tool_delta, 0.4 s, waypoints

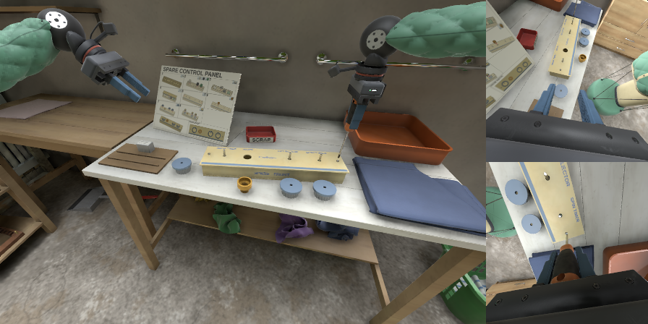R 322 243 538, 0 100 0, 17 0 98, 33. L -292 168 563, 71 71 -5, -7 0 -100, 44. Base. Camera 440, 0 59 81, 100 0 0

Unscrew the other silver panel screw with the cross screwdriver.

R500498510500500500467 L500500500 B500500500
